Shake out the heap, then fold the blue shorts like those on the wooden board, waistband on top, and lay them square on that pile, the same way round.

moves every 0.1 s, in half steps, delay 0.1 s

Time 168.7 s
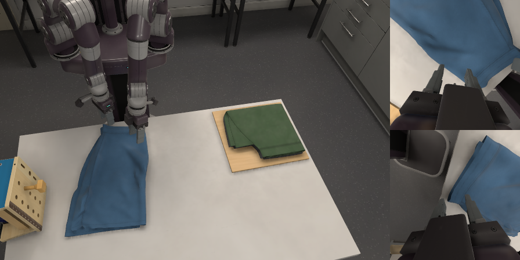C554 R414772459505599488559488420048e411644466 L447764437493597476449517584052e457646479

R494504501498536498500 L498516560506528489500
R494504499498536498500 L498518558506528489500
R496504499498536498500 L496520558506528489500
R496504499499536496500 L496522556504528488500
R496504499497536495500 L496524556504528488500
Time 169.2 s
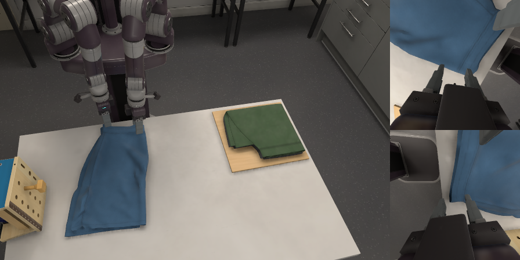C554 R413773459503599486532486406048e412646466 L447769451497598481472517594052e452645477

R494502499498536498500 L494524554506528489500
R496502499498534498500 L495522550506526489500
R498502502498522498500 L498514532503516492500
L498502512
hold
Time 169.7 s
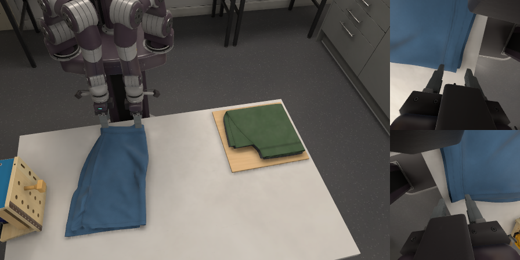C554 R412774459502599484509484402048e412647466 L446774461502599484491516598052e446648475

R500498500
hold
hold
L500500500
hold
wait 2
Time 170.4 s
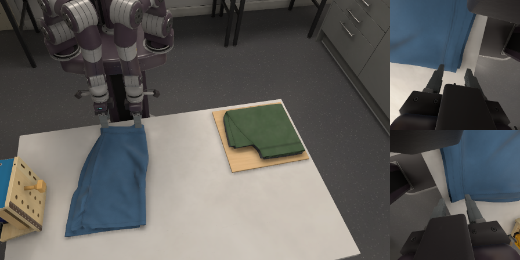C554 R412774458502599484509484402048e412647466 L446774460502599484490516598052e447648475

R500514502500500500497 L500514500500500500496
R500528502 L498528500
R500530500502500500500 L498532500502500500500
R500526500 L498528502
R500522502502500500500 L500522502
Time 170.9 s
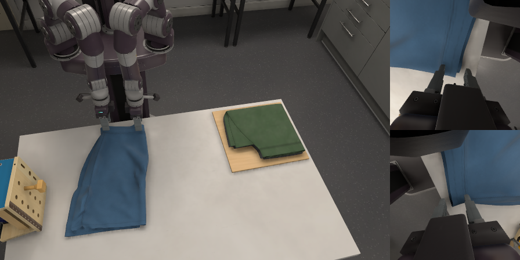C554 R412780458501599485509485402045e414653464 L445780460502599485490515598048e446654472

R500518502 L500516502502502500500
R500514502 L500512500
R500510502 L500512500
R500508502 L500508502
R500506502 L498506502
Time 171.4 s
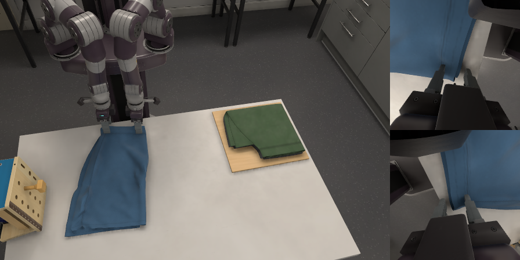C554 R412784458501599486509486401045e415657462 L445784460501599486491514599047e445658470

hold
hold
hold
R498500502502500500500 L500508502490498499500
R498500500504500501494 L500508500484498500494
R501500496500500500500 L500510498486500500500
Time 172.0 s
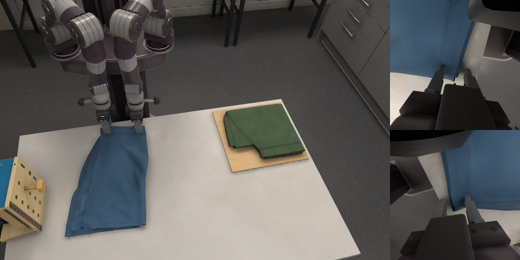C554 R412785459501599487509487401043e415658462 L445784461501598482491518598041e445658472

R501500492496500499489 L500510488488500498493
R501500490492500499500 L500510484490500499500
R501500490492500499492 L502508482490500499492
R501500490492500499500 L503508480488500498500
R501500492490500499494 L504508488490500499490
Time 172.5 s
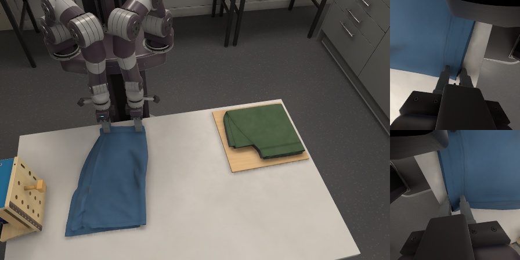C554 R412785457502598481509481402025e416659462 L445783459502597476491524597028e444659472

R503500492490500499500 L504508484490500499490
R503498492492500499492 L506504489494500499493
R501498492494500501500 L504504486
R503500492496500501494 L504504486498500498493
R500498500500500500494 L500500500500500500494
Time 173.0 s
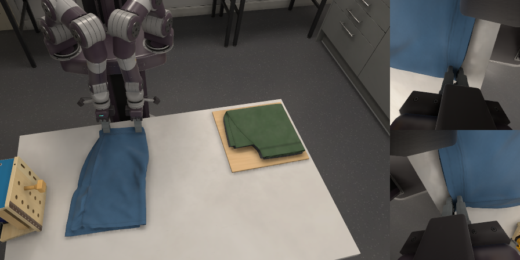C554 R412784455502597475509475403007e417659463 L445783456502596472491528596007e444659472

R500502500 L499502504
hold
hold
hold
R500496500 L502496502
R500488500 L502486502
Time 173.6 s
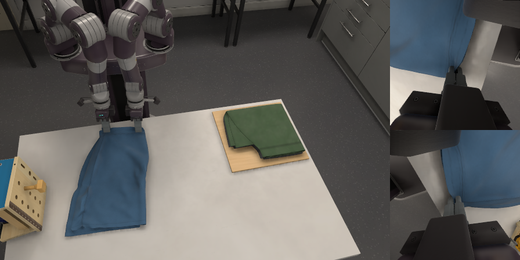C554 R412783455502597475509475404005e416658463 L445783456501596472491528596006e444659472

R498476502500500500490 L499476504502500498490
R498464502 L499466504
R499454504 L499454506502500498500
R499444504 L499444506
R497434504 L501434506502498500500
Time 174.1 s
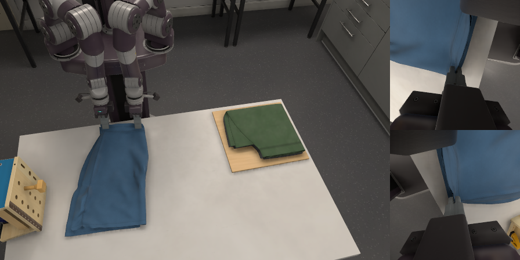C554 R412773455503597475509475404004e413647467 L445772457502596474491527596004e445648476

R497432504498500502500 L501432508
R497454504 L499456506502500498500
L499486504
hold
R500500500
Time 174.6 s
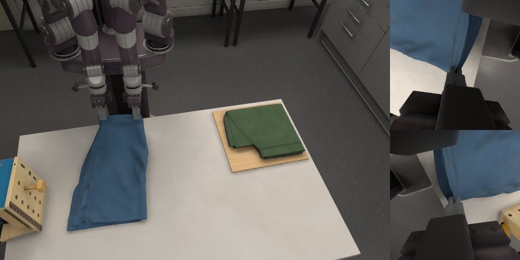C554 R412764455502597474509474404004e409638471 L445763458503597475491525596004e447639480

R500498502500500500500
hold
L500498502
hold
R500498500502500500500 L500496502502500502500
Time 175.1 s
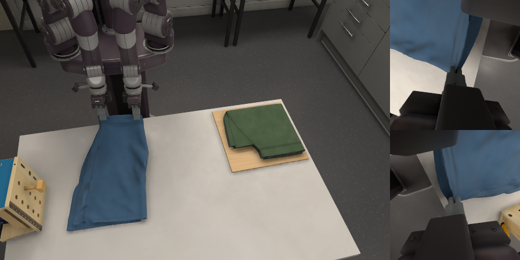C554 R412763455502597474509474404004e409638471 L445763458503597475491525596004e447639480

R502488500510498497500 L500488502509500505500
R504478503517498494500 L498478502515498508500
R502470502519498493500 L496470501519498511500
R500464498519498493500 L496464499518500513500
R498460498519498495500 L498460502516500512500
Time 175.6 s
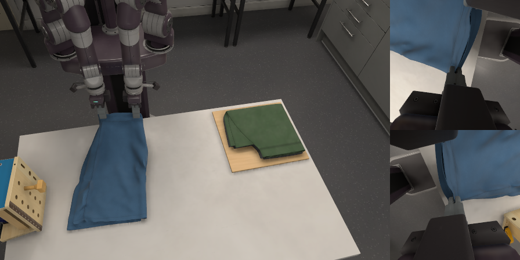C554 R413757455508599488510488401004e398632474 L445757458495599487489512599004e454634484

R500456500517498494500 L498456502515498508500
R502450498512498498500 L498450500512498502500
R501444492505496505500 L501446494508498497500
R499438490503496508500 L503438490505498495500
R501430490503498508500 L505430493505498493500
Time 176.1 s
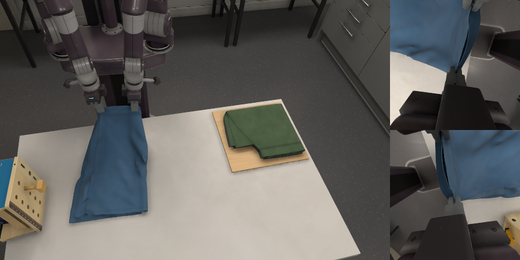C554 R412743453507600497512496401004e389625483 L445743457493600496487503599004e457624490

R501422490503498508500 L503422494505498493500
R500414488503498508500 L501414494505498493500
R500408488503498508500 L501410492505498493500
R502414488503498508500 L503414490505498493500
R503448492 L501446494
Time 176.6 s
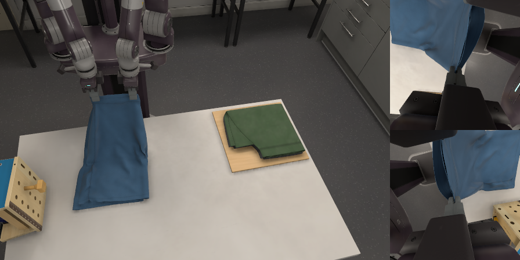C554 R412721450501600499514499401004e382617493 L446721455500600500486500599004e460616503

R502482498
hold
L500500500
hold
hold
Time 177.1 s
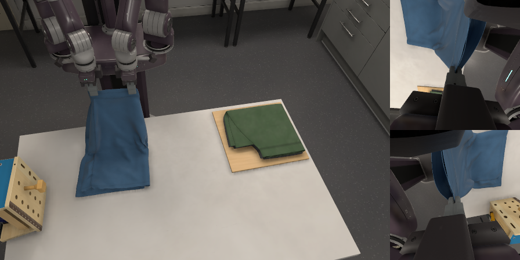C554 R413718450500600500514500401004e382616493 L446718454501600500485500599004e460615503

hold
hold
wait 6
B508500500
B523500500
L501500494502500500500 B538500500
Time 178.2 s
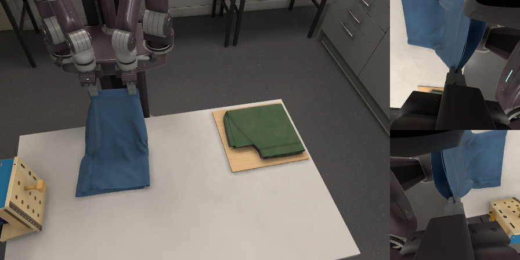C554 R414718445500600499514499401004e383616489 L447718450501600499485501599004e461615499

B546500500
B547500500
B538500500
B524500500
L498494516
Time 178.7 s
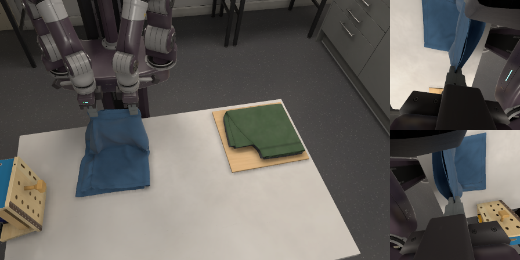C554 R417719423500600501514501401004e386616469 L451719428500600502485498599004e464615479

hold
hold
hold
hold
hold
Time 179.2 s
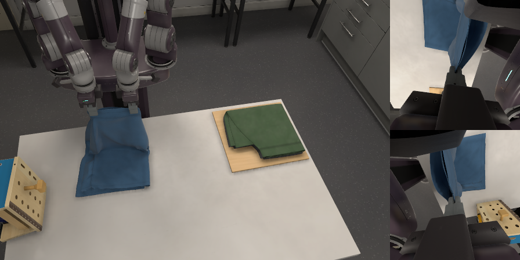C554 R417719425500600500514500401004e386616469 L450719430500600501485499599004e464615479

hold
hold
hold
hold
hold
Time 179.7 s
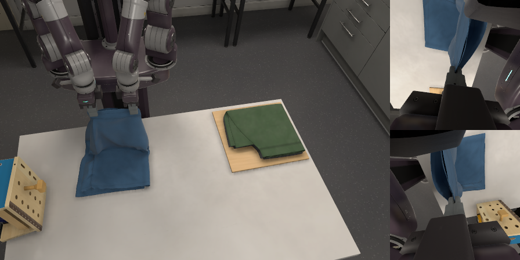C554 R417718425500600500514500401004e386616469 L450718430500600501485499599004e464615479

hold
hold
hold
hold
hold
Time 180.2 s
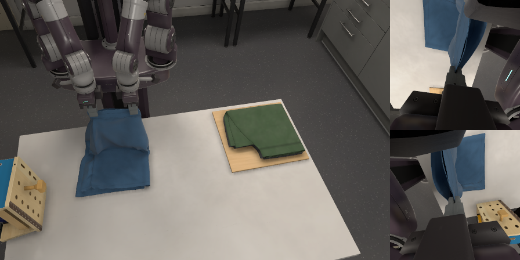C554 R417718425500600500514500401004e386616469 L450718430500600501485499599004e464615479

hold
hold
R506512473 L506512475
R510526441500498500500e532514442 L511528447500498500500
R513534425500496500500e534520430 L515536433498496500500
R513538423e532526432 L514538429
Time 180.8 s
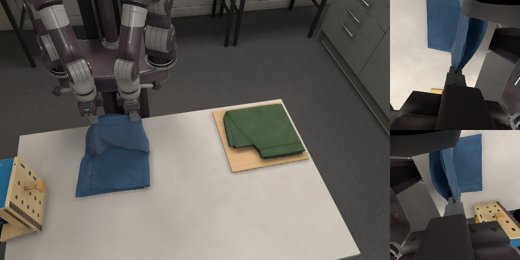C554 R419724413500600501516501401004e391619459 L453724419500600501484499599004e463618469

R512538427500498500500e530536431 L514540431500498502500
R512538429502500500500e528540431 L513540433502500502500
R514540431502500500500e526544431 L514542431502500500500
R512546429502500500500e524550431 L514546429502500500500
R512550431e520554432 L513552433502498500500
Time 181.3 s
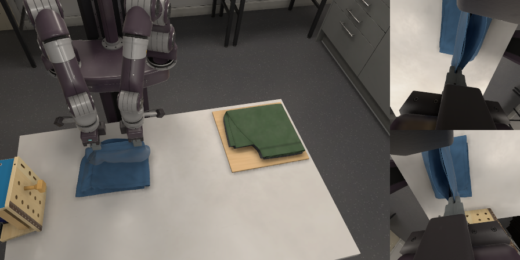C554 R422735396499600504516504401004e399630439 L456735402499600504484496599004e463630449

R511556435500498500500e521558436 L513558437
R510560441500496500500 L512562443500498500500
R510564445 L511564447500498500500
R509564451 L509566453
R506566458 L508568459
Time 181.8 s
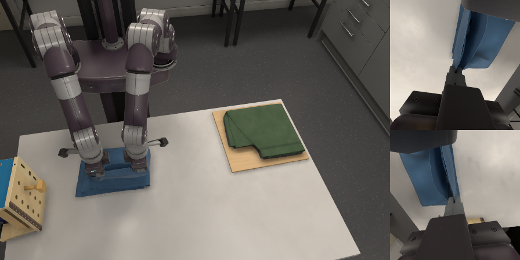C554 R425752380499600506518506402004e404647424 L459752386499600506482494598004e464648433

R505566466 L507566467
R504562472 L506562475
R503554476 L505556480
R502550482 L504552484
R502546486 L504546488
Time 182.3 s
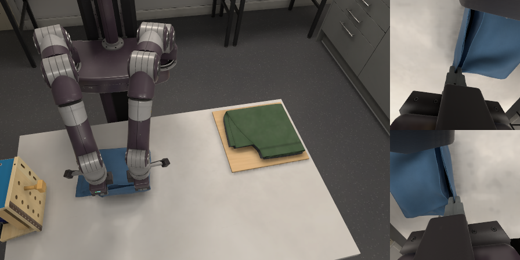C554 R427769372499600505518506402004e406662416 L460768378499600505482494598004e465663426

R501542490 L503544490
R501536492 L501538494
R501530496 L501530496
R500518500 L500516500
L500504502
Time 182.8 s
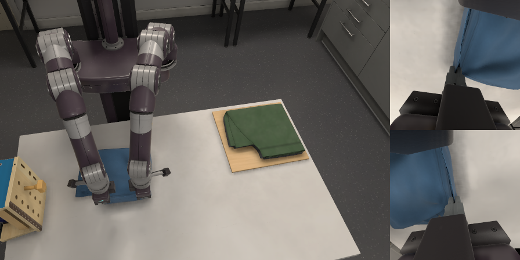C554 R427778370499600505518505402004e407671413 L460778376499600505482495598004e465672423

hold
hold
hold
R501498496500500500514 L502500498498500500514
R501498490496500499526 L503498492496500499526
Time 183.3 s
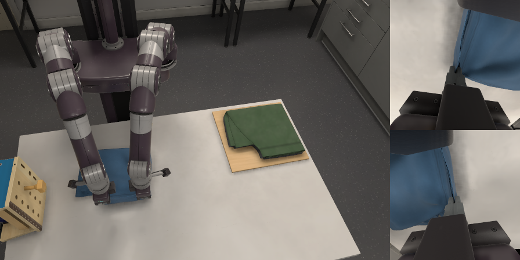C554 R427778370499600504518505402018e407671413 L461778376499600504482496598004e465672423

R502494486494500499500 L502494486494500499500
R502488484492500499505 L502488482492500499531
R502474484490500499500 L502476482490500497500
R502462486490500499510 L504462486490500497520
R501450496492500499500 L501448496492500499500
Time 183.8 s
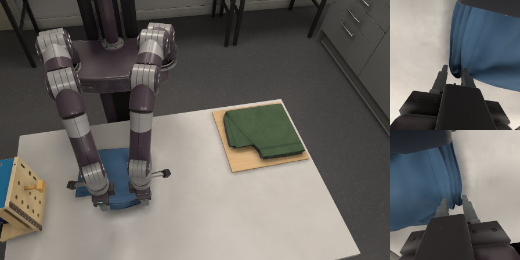C554 R428773365500600497518497402045e407668414 L461773372501600497482503598045e465668424

R499440508494500499500 L499440506494500499500
R497438520496500499500 L498438518496500499500
R496438528496500499505 L494438525496500499505
R493444537496500499500 L493442535496500499500
R492452545496500499500 L492450545496500499500
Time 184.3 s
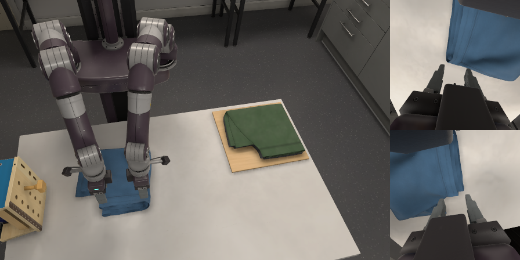C554 R427758370501600492518492402050e405652422 L460758377501600492482508598050e464652431

R490458557496500499500 L490456557
R489464563 L489464563498500498500
R492478543500500500500 L492478541
R498492518 L498492516500500500500
L500500502
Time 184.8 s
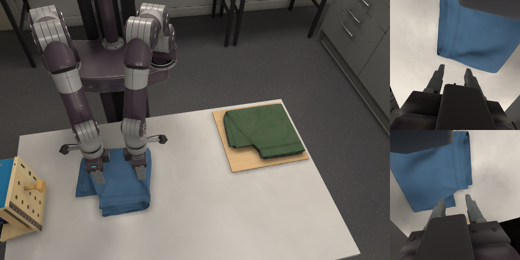C554 R425750381502599489518489402050e403641430 L458750388502599489482511598050e463642439

hold
hold
hold
R499496506 L499496504
L499496504
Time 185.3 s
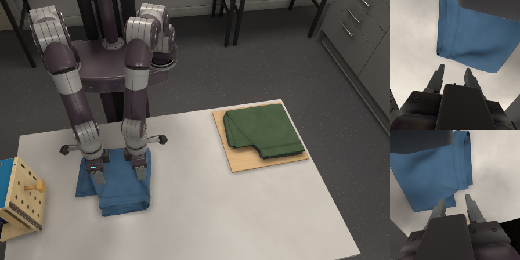C554 R425750382502599490518490402050e403641430 L458750388502599490482511598050e463642439

hold
R500498502
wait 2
B496500499
B485501495
B470502490
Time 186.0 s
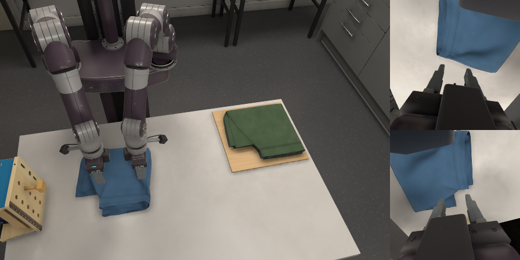C554 R425751382502600490517490402050e402641433 L458751388502599490483510598050e462641442

B457503486
B448503484
B445503483
B448504484
B457503486
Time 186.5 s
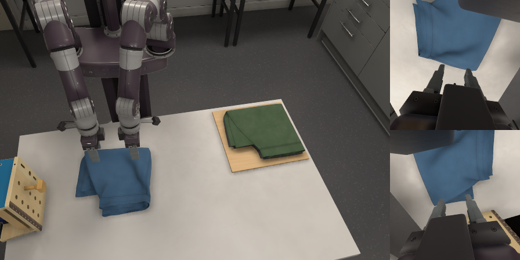C554 R415750409501599490512490401050e395641460 L449750413501599489488511599050e456641466

B470502490
B485501495
hold
hold
hold
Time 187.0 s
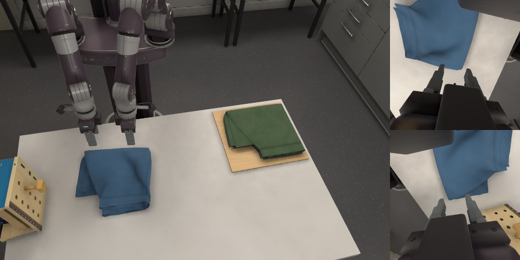C554 R412750418501599490510490401050e393641469 L446750422501599490490510599050e454642473

hold
hold
R494528511494500497528 L506528517494500501528
R492560515491500495500 L513560524490500503500
R492570517489500492500 L515570524489500505500
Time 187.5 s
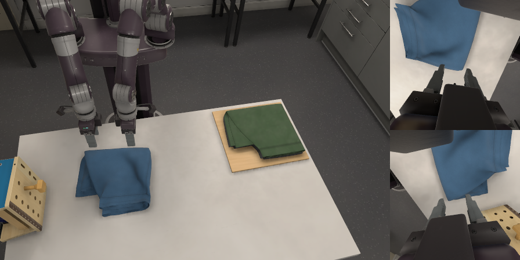C554 R411755420502599488509488401077e393644468 L446755424500599487490513599050e455644472

R492564515489500492500 L511562522489500505500
R494556511489502494500 L508556517487500504500
R495552507489502494500 L505552511487500504500
R497548504491500495500 L503548506490500503500
R500546500492500497500 L502546500
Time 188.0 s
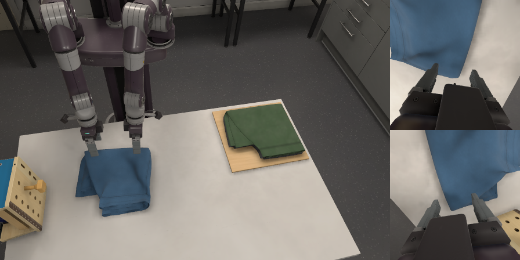C554 R410771422508597479508478403078e394653464 L449771428496597477490522597078e456653469

R500540498494500499500 L500540498494498499500
R500532500494500501500 L500532500
R500524502 L500522502
R500518502 L499516504496500497500
R500512502 L500512502
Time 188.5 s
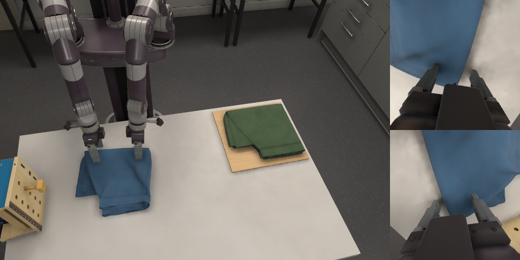C554 R410781422508596475508474404078e394662465 L449781427496596474489526596078e456662471

R500508502e499510506 L500508502e499514504
L500506500
hold
hold
hold
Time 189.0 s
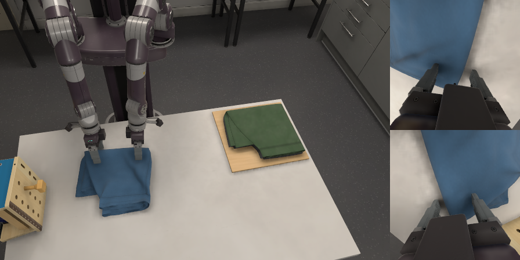C554 R410782422508596474508474404078e394664466 L449781427497597474490526596078e456663471

hold
hold
R500500498
hold
hold
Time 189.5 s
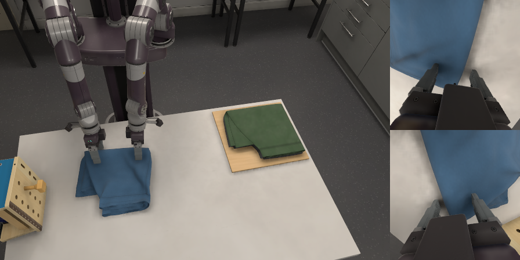C554 R410783422508596474508474404078e394664466 L449781427497597474490526596078e456663471

hold
R500498498 L500504498494500501500
R500498498500500500496 L501504496488500500496
R501498496498500500500 L501504494486500500500
R501500492496500499500 L502506488486500500496
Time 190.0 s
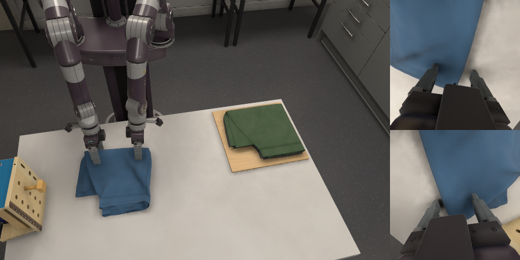C554 R410782421508596474508473404074e394664465 L449781428498595470489530595074e456666478

R502500488494500499496 L501506480484500500496
R502500486490502499500 L501508476482500499500
R501502490494502499496 L502508472484500502496
R501502494498500500500
R501502494500500500497 L502510470490502503496
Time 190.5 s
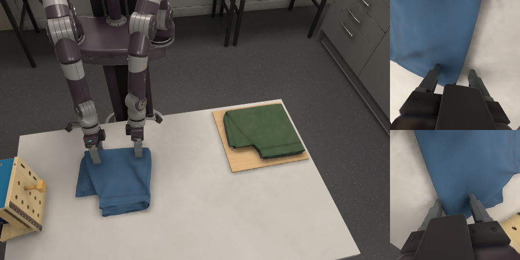C554 R410782420509594469507468406066e392667470 L449781428499594465489535593070e457669485

hold
L502508470488502502496
hold
L504508486
hold
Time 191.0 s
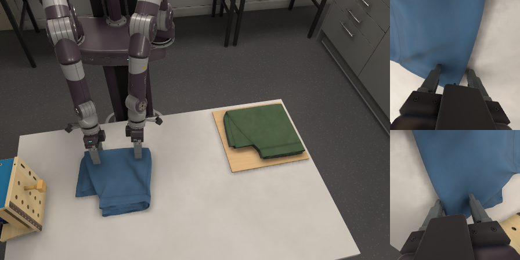C554 R410782419509594468507468406063e392667470 L449781426498593464489536593065e457670485

hold
Le495492465
L504510486494500499497
hold
L504508484
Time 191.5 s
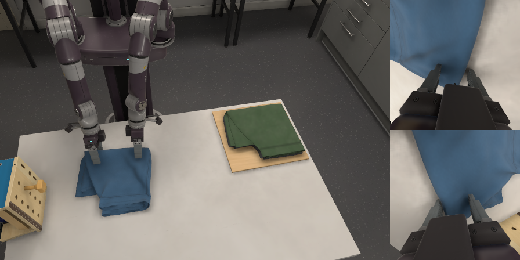C554 R410782419509594468507468406063e392667470 L449781426499593463488537592063e457670485

R503502494498500500496 L504508482490502501496e505518509
R501502490492500499500 L505508478482502499500
R502500488486500500496 L505508478476500499496
R501500490484500500500 L506508475472500498500e497514495
R503502490488502500496e491522533 L504508470472500498496
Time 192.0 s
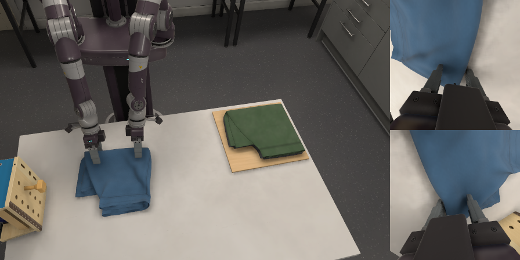C554 R410782418509592462507461408055e389673478 L449780426500590457488543590056e457671486

R503502490e500500502
R500500498502500500496e500500500 L503502496500500500496
Re497506506
R500498498500500500497 L501500496498500500496
R500500502498500500500
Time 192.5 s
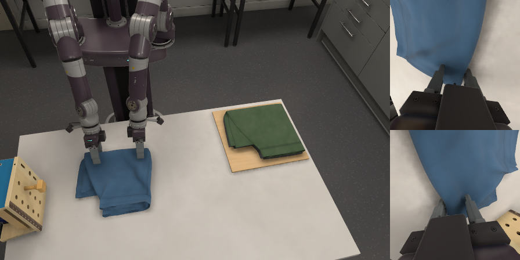C554 R410782417509591460506459409044e389674480 L451781424503590456488544589045e457670485

hold
hold
R500500500498500502500e502500500 L498500500496500499500
R500500500495498503500 L500500500494502497497
R500498502495500503500 L500502500494502497490
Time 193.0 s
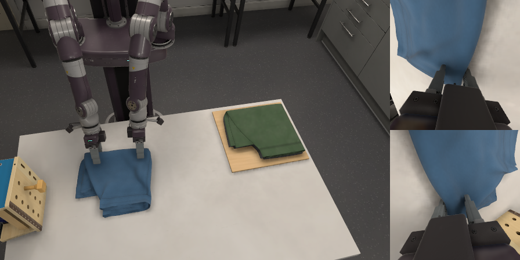C554 R410782417508590458507457410044e389675481 L451781424503589454489546588042e457671487

R500498500495500503496 L500502500494500497500
R498500498495500503500 L500500498492500497509
R498500498494500503500 L500500498492500497506
R500500498494500503500 L499504504494500499500
R500500498492500503496 L502504500494500499496
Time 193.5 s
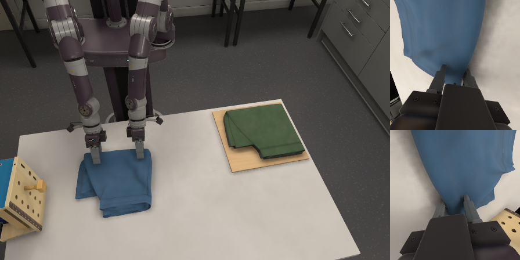C554 R410782416506588453508453412040e390675481 L451781423505585448491552585040e456673489

R501498496492500501500 L502504498492500499500
R501498496490500501496 L501502494490500499497
R499500496488502500500e507498495 L503502492490500499500
R501500496486502498496e507494491 L503502492488500498496
R503498494484500498500e505500495 L501502494486500498500
